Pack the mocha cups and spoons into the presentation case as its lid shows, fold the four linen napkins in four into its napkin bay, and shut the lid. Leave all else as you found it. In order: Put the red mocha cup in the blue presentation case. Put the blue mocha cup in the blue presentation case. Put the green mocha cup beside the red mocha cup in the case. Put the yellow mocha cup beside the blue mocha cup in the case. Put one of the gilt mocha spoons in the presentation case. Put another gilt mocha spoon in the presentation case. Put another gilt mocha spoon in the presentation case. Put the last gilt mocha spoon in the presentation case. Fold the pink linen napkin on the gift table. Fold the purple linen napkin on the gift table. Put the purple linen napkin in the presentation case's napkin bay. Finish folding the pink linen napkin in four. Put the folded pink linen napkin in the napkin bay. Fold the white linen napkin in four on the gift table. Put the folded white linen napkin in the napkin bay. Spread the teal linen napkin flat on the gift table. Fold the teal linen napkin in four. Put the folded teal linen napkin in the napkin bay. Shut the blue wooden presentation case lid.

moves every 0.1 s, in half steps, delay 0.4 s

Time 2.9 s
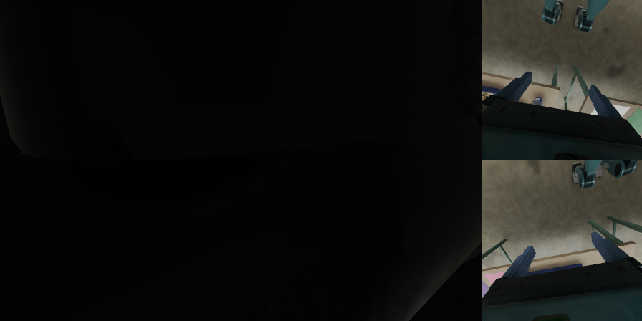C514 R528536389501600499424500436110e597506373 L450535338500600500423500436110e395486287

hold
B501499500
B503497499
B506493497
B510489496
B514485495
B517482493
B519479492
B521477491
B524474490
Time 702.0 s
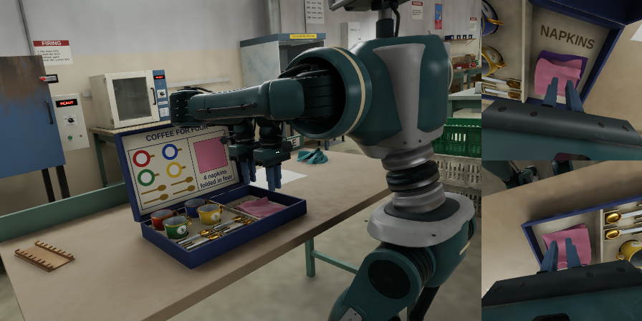C514 R520586507501600499424500435016e571516560 L502585528504600495576500565016e469515463

R550492512 L526532495
R549494518 L524534498
R548496523500502500500 L520534500
R548496526 L517536500
R547496527 L516536502
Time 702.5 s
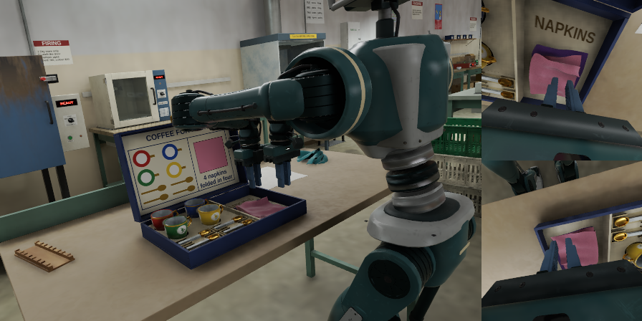C514 R529584508500600500424500435016e575514565 L507590527504600495576500565016e469517465

R542496531 L510528507
R536498532500504500500 L499516512502500501500
R534500535500506500500 L490508517
R533502537501506498500 L486504519502500501500
R531500538501508498500 L485502521502500501500
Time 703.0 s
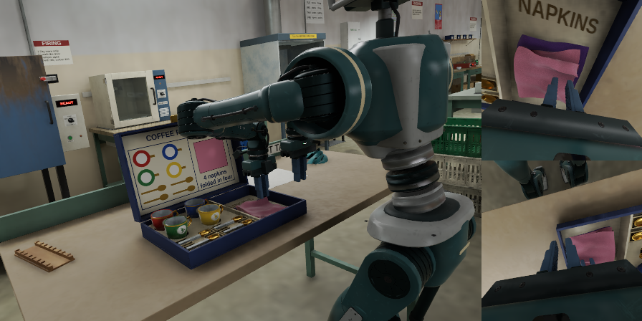C514 R541582514500600500423500436016e587512572 L513599526504600495576500565016e472523468

R530500537500510500500 L486502519503500502500
R529500539500512500500 L484504518
R529500539500514500500 L484504518
R529500539500516500500e550492510 L484504518502500501500
R528500540500516500500 L487502518
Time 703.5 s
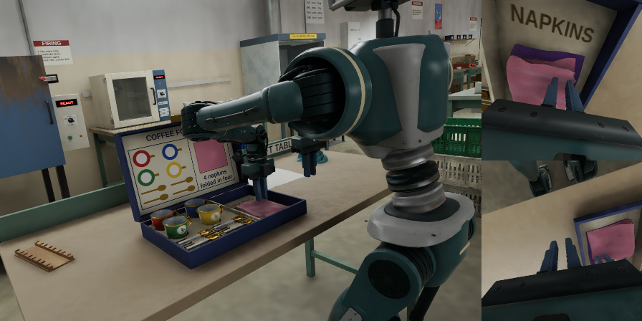C514 R551582523500600500420500440016e600511578 L510602531503600496576500565016e473524470

R526500542500520500500 L489488512
R524502545500524500500 L494474505502500501500
R520500550501526498500 L496458502
R518498550501528498500 L500452497
R510498547500530500500 L506450489
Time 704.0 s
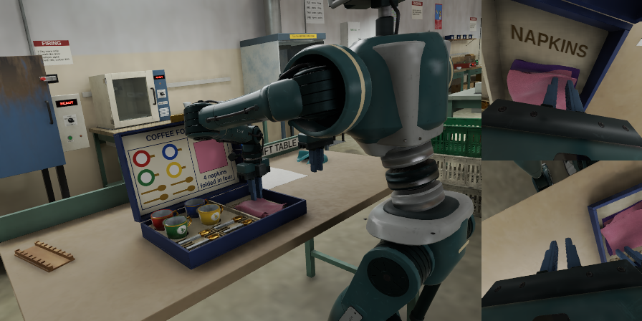C514 R558582533500600500413499451016e614510581 L506603536502600498576500565016e475524472

R502500544500530500500 L511450481
R498500540500530500500 L517450477
R495500536500528500500 L518454476
R495500526500522500500 L514466481
R498500516500514500500 L510480487
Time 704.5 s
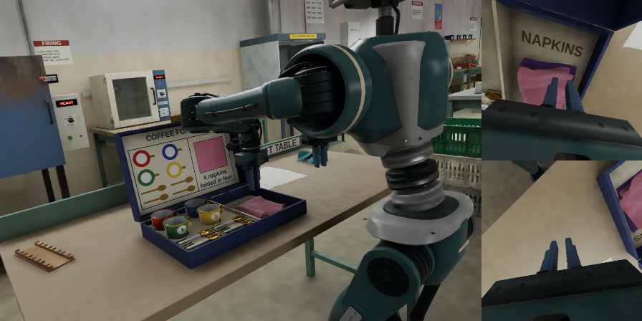C514 R563582546500600500404500473016e627510581 L506593535501600499576500565016e473519470

R498500509500508500500 L506490495
hold
R500500500 L500500500
hold
hold
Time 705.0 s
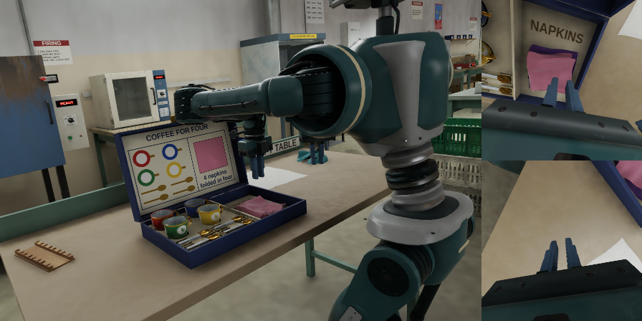C514 R562582554500600500400500495016e630510581 L510582530501600499576500565016e471513467

B500497500
B500492500
B501486500
B501481500
B501476500
B501472501
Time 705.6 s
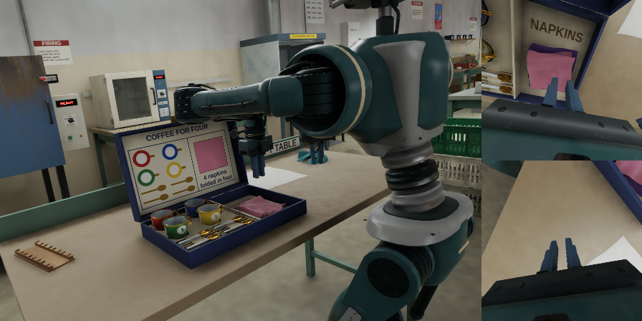C514 R562582555500600500400500496016e630510581 L510582530502600499576500565016e471513467

B502469501
B502466500
B501464500
B501463501
B502463501
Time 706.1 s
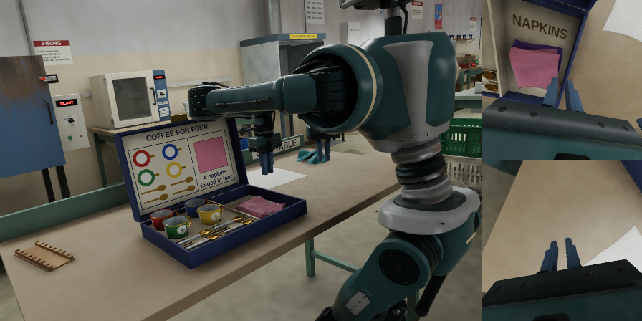C514 R571582563500600500400500496016e638510589 L519582539501600499576500565016e478513475

B502464500
B502465500
B501468500
B501471500
B501476500
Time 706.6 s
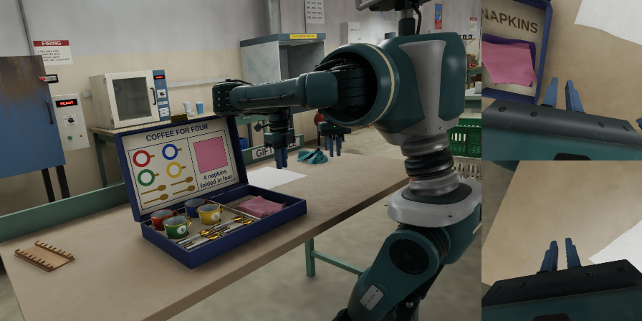C514 R585582576500600500400500496016e651510602 L532582552501600499576500565016e492513488

B501480501
B501485501
B500491500
hold
hold
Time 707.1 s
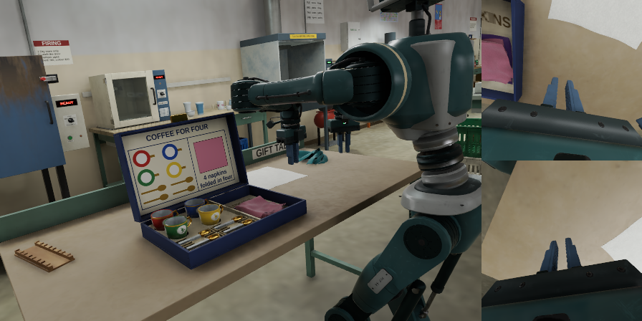C514 R596582587500600500400500496016e663510614 L544582563501600499576500565016e504513499

hold
hold
hold
R496500502500504500500 L497500500500506500500
R490502507500508500500 L493502502500512500500
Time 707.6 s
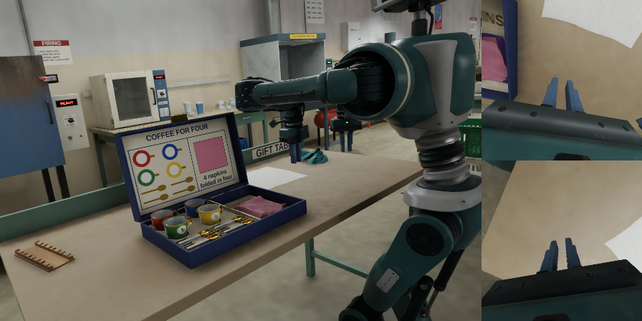C514 R598582589500600500400500496016e666510616 L546582565501600499576500565016e507513502

R482506514499512502500 L486506505500522500500
R477508521497518500500 L480508507500530500500
R473508523497522500500 L477508508502534501500
R471508523499524502500 L477508508502536501500
R469508525499524502500 L477508508502538501500
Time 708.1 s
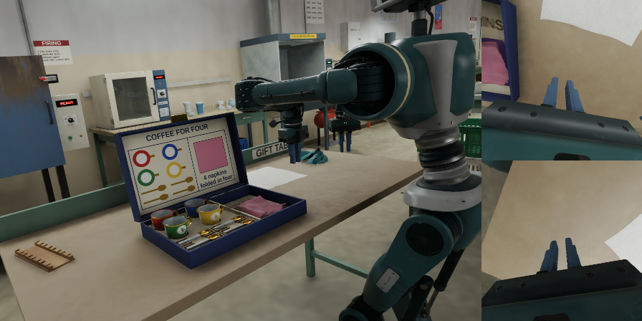C514 R597582590500600500400500500016e665510616 L545582565501600499580500560016e507513502

R471508526500524500500 L476508509500538500500
R472508524498522499500 L476508509500538500500
R471508523497522500500 L477508508502538501500
R469508525499524502500 L477508508502538501500
R469508525499524502500 L477508508500538500500
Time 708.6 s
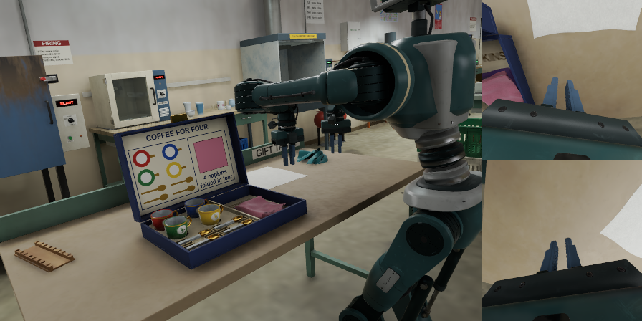C514 R589585596499600498402500520016e661512617 L539584567500600499595500531016e507514501

R469510522499522502500 L476510509500538500500
R466512519499522502500 L474514511503538500500
R464516515499522502500 L474518515503538500500
R462520514499522502500 L471518516504538498500
R462520514499520502500 L473520517504538498500
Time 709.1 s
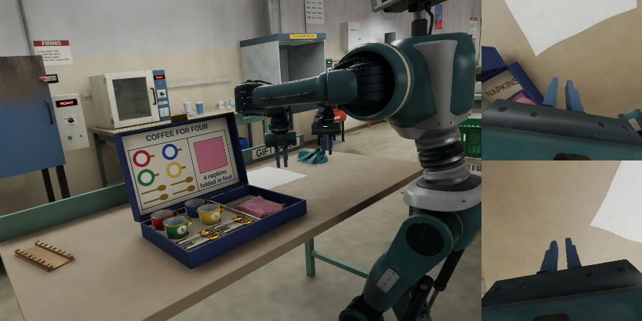C514 R581587603499600496409500541016e655514616 L533587570500600500600500497016e506515501

R462520514499520502500 L471520516504538498500
R462520514499520502500 L474520515504538498500
R462520514499522502500 L473520517504538498500
R460520513500520503500 L473522517503538500500
R460522513500520503500 L473520517503536500500
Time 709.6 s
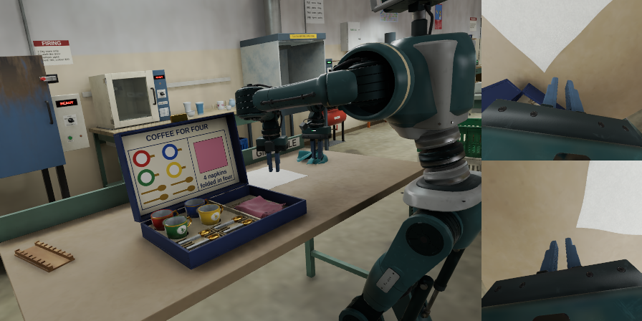C514 R572592607497600495418500557016e647517615 L525592574502600502593499463016e507518501

R462520514499520502500 L474518515506536499500
R466518512499518502500 L476518512504534498500
R474514508499514502500 L481516509503526500500
R484508505499510502500 L487508508503516500500
R492504504 L495504504502508501500
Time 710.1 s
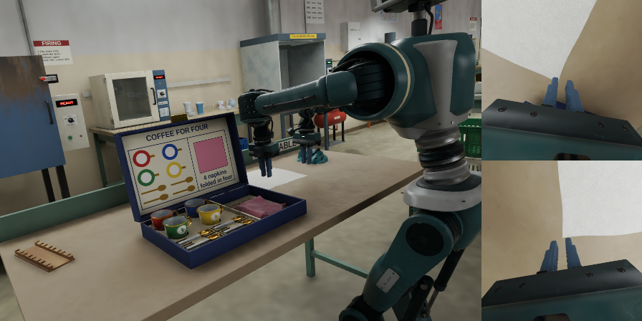C514 R561597611495600495431500572016e637521613 L518597578505600504575499434016e509522503

hold
L500500500
hold
hold
R500504500 L499506502
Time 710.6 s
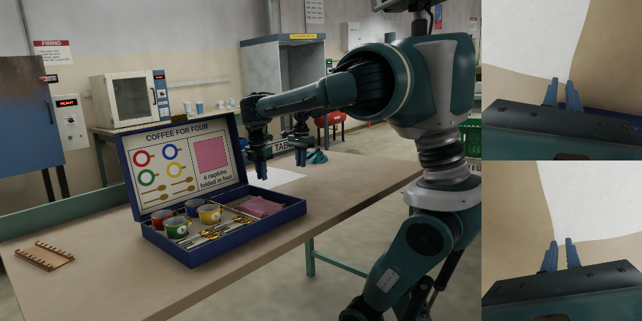C514 R556600612494600495438500578016e632524610 L515600580506600505562500422016e510524504

R500512503 L499512502
R501524506 L499524504
R501532506 L497530508
R501532506 L497532508
R501528506 L496528505
R500522503 L499524502
